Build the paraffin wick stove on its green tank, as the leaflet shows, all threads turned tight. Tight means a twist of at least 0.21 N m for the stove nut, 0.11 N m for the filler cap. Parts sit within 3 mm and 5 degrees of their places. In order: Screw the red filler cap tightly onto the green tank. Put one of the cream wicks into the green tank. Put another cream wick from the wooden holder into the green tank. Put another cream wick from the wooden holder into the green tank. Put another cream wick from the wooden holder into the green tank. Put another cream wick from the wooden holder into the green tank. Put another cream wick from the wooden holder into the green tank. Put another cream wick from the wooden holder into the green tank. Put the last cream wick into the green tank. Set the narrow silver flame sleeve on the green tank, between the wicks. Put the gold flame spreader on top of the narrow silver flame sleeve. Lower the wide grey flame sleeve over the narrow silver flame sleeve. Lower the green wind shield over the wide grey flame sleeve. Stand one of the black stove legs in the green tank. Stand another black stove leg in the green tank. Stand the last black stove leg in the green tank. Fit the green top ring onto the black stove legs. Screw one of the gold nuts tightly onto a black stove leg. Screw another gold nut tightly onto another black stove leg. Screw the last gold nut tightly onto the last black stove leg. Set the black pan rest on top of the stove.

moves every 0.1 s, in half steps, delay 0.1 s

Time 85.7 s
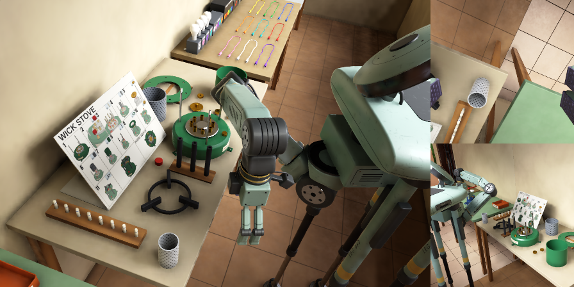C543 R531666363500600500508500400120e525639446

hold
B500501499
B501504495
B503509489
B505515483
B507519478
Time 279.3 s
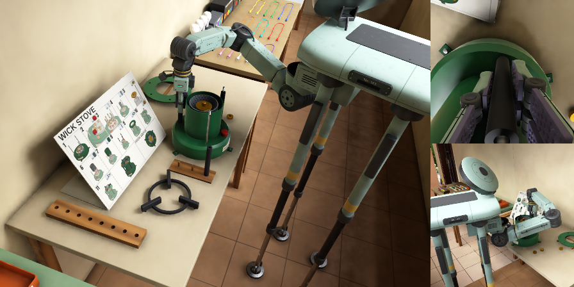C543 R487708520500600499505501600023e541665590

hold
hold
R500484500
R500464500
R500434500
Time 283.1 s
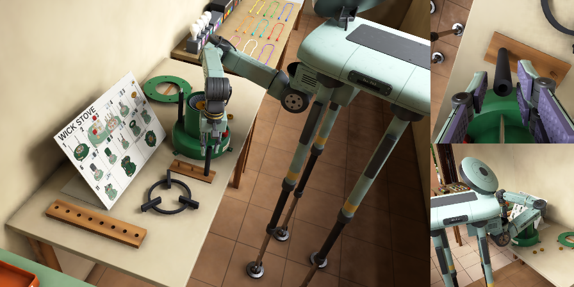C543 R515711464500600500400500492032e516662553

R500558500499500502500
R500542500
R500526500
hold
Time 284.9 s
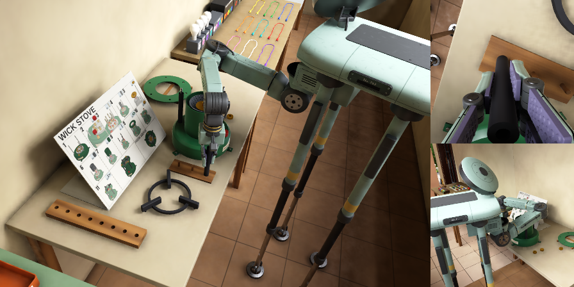C543 R515723464500600500400500492016e515668554

R500464500
R499458502
R499440506500496500500
R499422515500494500500
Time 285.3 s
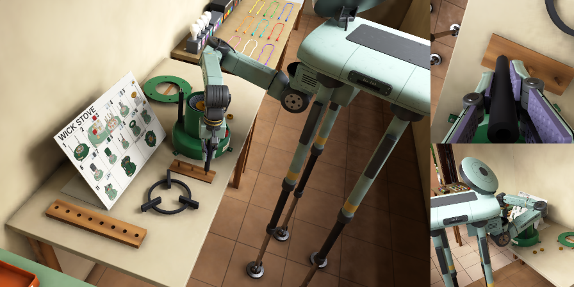C543 R515715464500600500400500492016e516665554

R499404526500490500500e515468511
R497400534501486498500
R496400536503484499500
R496400536503484499500
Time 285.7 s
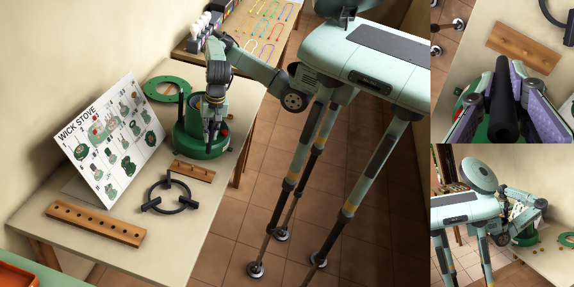C543 R515696470500600499401500484016e519659557

R496400536500486500500
R495398538500486500500e528452516
R495402538502484501500e537440515
R496406540502484501500e532450511
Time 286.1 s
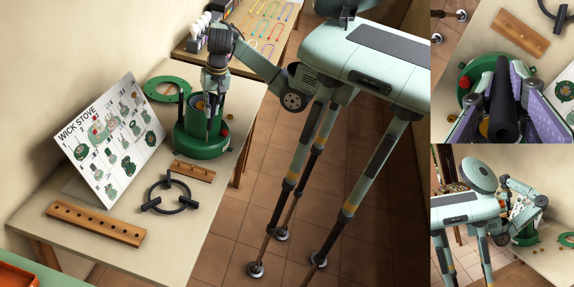C543 R514675477500600500403500474016e523651560

R494428555500478500500e526478524
R491458569501472498500e531490541
R492492558501476498500e526500543
R497512534502486501500
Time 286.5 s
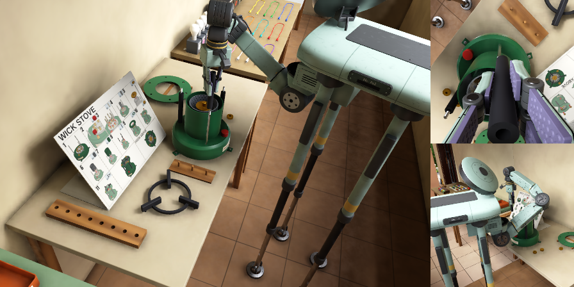C543 R512662489500600500409500458016e530644565

R498516513
hold
hold
hold
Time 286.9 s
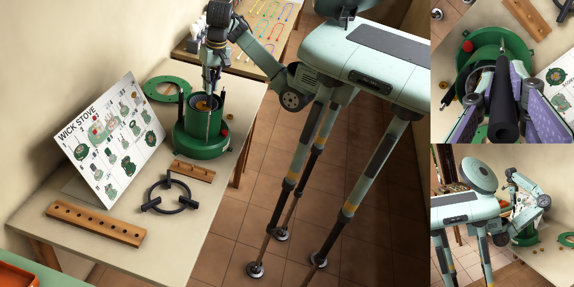C543 R512664492499600500411500455016e532646569

R504500491
R508502484
R510506485
R505508489
R502506496498500499500
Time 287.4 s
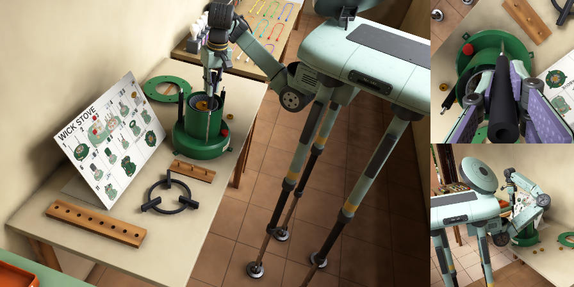C543 R513665490499600500411500455016e531645568

hold
hold
R500500500
hold
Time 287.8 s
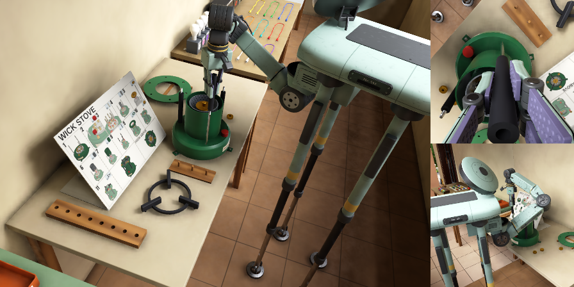C543 R514666489500600500411500455016e531645568

R500502500
R500504500
R499506502
R499508502
R500510500
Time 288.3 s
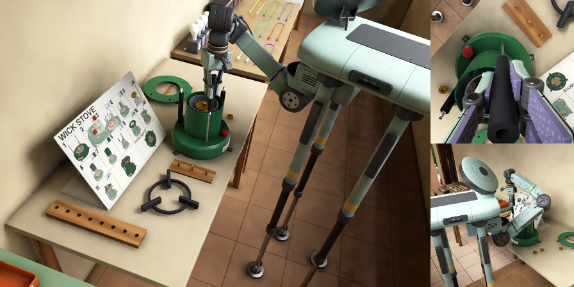C543 R514667489500600500411500455016e531646568

R500512500
R500510500
R500510500
R500510500
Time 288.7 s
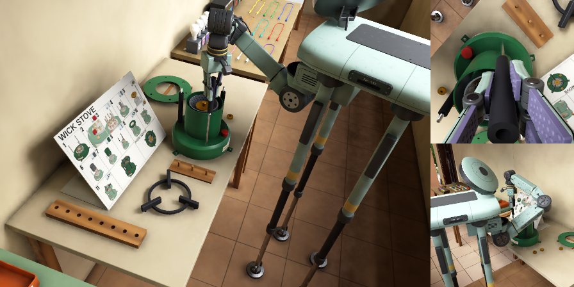C543 R514669489500600500411500455016e531647569

R500510500
R500510500
R501510498
hold
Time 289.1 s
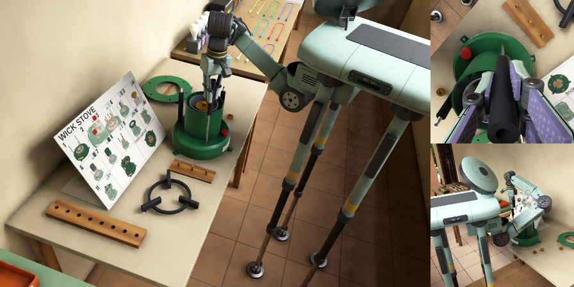C543 R514671489500600500411500455016e530648570

R500502500
hold
hold
R500514500
R500532500
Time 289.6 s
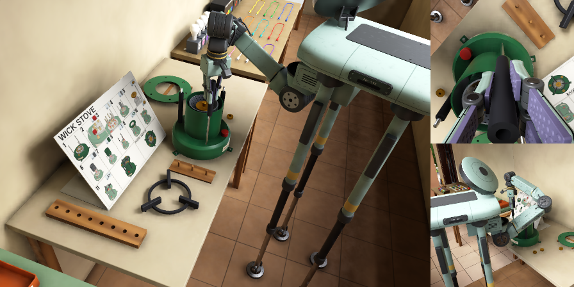C543 R514672489500600500411500455016e530648570

R500564500
R500590500499500502500e511518528
R500612500e512522530
R499612502
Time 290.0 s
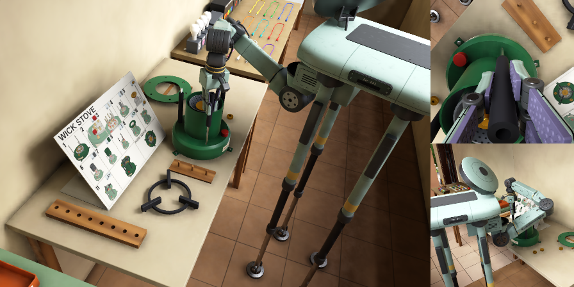C543 R513687489499600500411499455016e530653573

R500598500
R500580500
R500550500
R500526500
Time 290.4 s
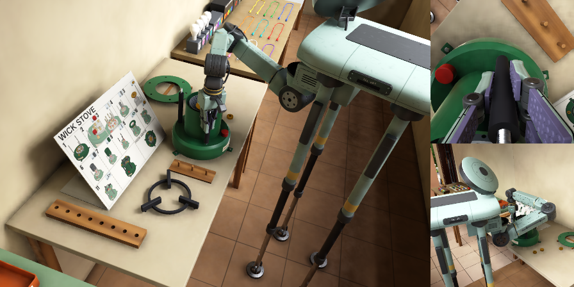C543 R513706489499600500411499455016e530660577

R500510500
hold
hold
R500500500
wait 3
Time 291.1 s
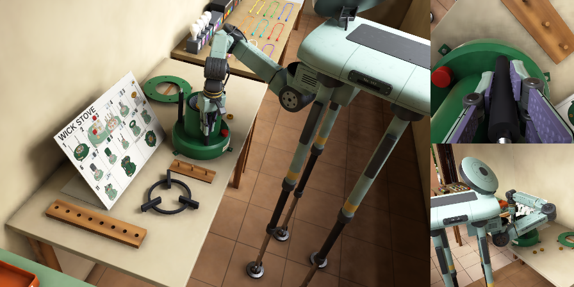C543 R513707489499600499411499455016e530661577

R500500500500500500510
R500500500500500500509
hold
hold
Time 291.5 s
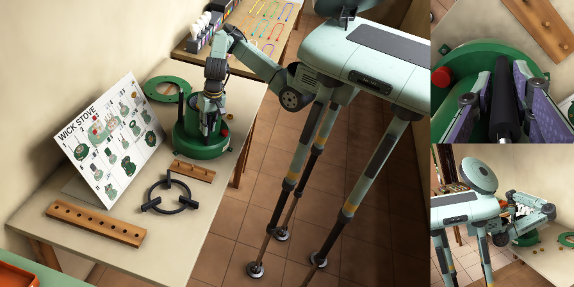C543 R513707489499600499411499455025e530661577

hold
hold
R500486500
R500468500
R500436500
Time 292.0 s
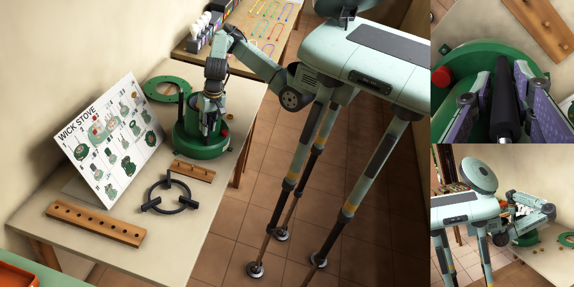C543 R513705489499600499411499455025e530660577

R500412500
R500394500
R497392507501500498540
R481416531503500499540
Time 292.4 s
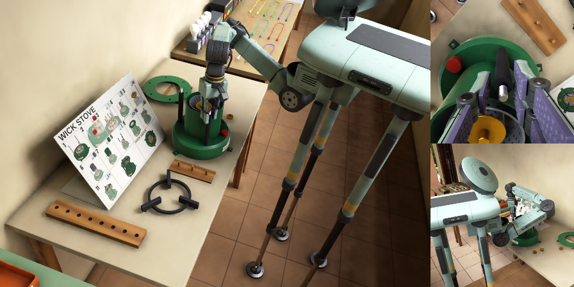C543 R513690489499600499411498455025e532653575

R461444559502498501540
R445474582500498500538e534502541
R437490594500498500500e542500547
R437498596500496500500e538508545
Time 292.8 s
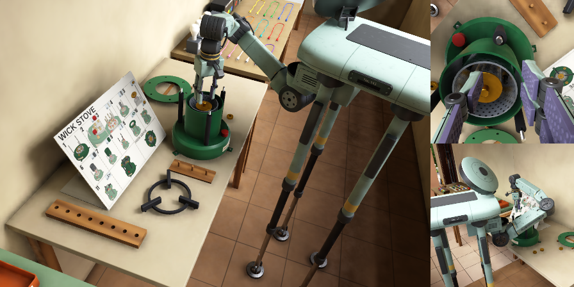C543 R507677499499600499411499454046e536650578

R437500596e536504537
R437502594502498501500e537494529
R437502596502498501500e529498523
R440514593502496501500e518512522
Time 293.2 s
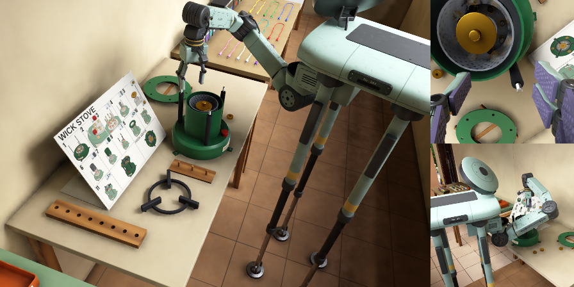C543 R494677519499600499412499452068e544650586

R439530591e522504519
R443546583502498501500e520506518
R446556581502498501500
R447564579502496501500
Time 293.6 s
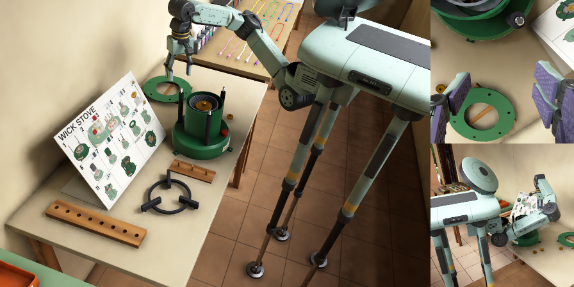C543 R482682537500600499413500450068e548652590

R447566579
R447564579
R448564577502498501500e498524508
R448564577501496503500e498510504
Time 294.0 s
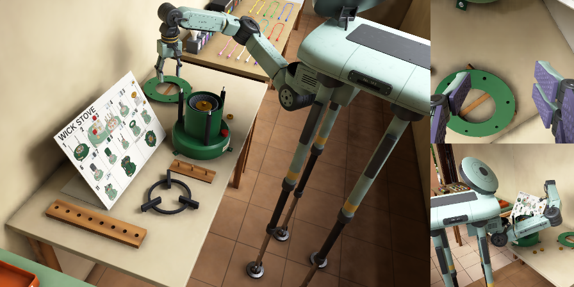C543 R471695554500600500414500449068e548659593

R447564579e493514501
R447564579499498502500
R447564579500498500500
R450562573502498501500
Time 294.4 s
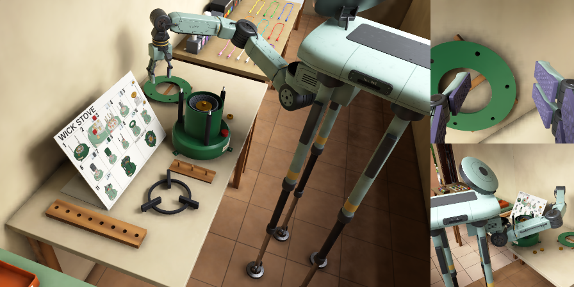C543 R460708570500600500415500447068e546663594

R451558570502498501500
R462544553
R472530535501498503500
R487514514
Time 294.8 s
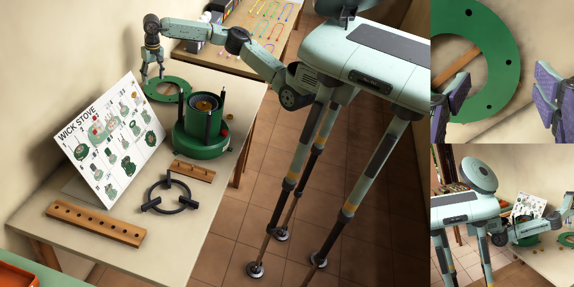C543 R451719584501600499416500446068e540670591

hold
R498500499
hold
hold
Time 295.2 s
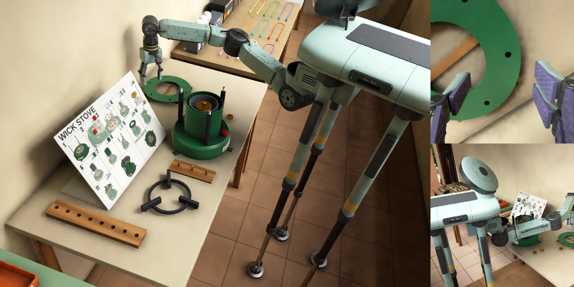C543 R449721586500600500416500445068e539671590

hold
hold
R500512500
R500526500
R498546499
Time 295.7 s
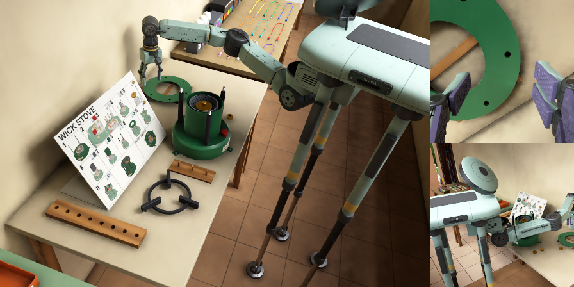C543 R449722586499600500416499445068e539671590

R498558499
R498564499501498498500
R500558500
R500542500
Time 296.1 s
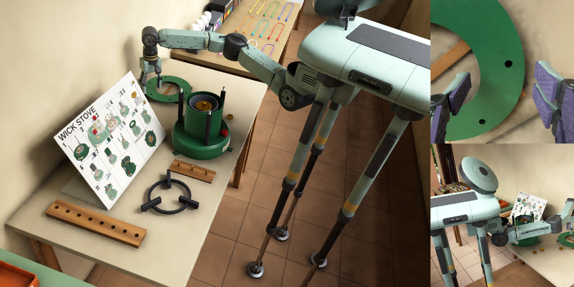C543 R449734586500600500417500445068e539677591

R499526502
hold
R500502500
hold
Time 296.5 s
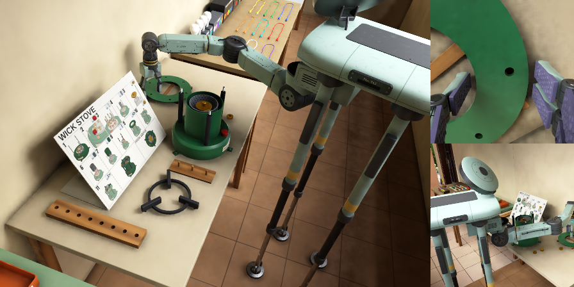C543 R449739586500600500417500445068e539680591

hold
R500500500499500502460
R500500500500500500460
R500500500500500500460
R498500499500500500460
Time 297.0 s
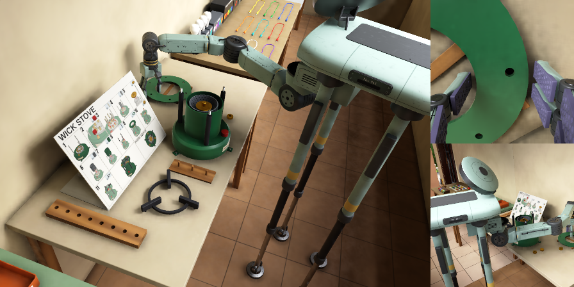C543 R449739586500600500417500445064e539680592

R500500500500500500460
R500500500500500500490
R500500500500500500490
R500500500500500500490
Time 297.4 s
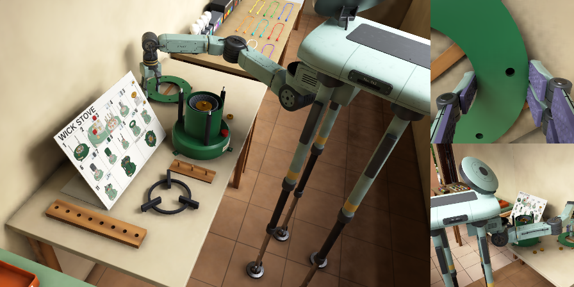C543 R449739586500600500417500445053e539680592

hold
hold
R501484498
R502466496500502500500
R511438485500508500500
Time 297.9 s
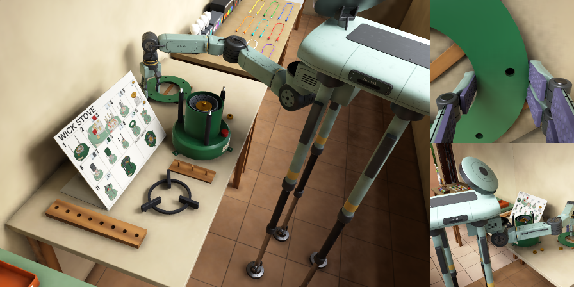C543 R449738586500600500417500444053e539679592

R521416470501516498500
R530404452501522498500
R536406444501524498500
R539410441499526497500
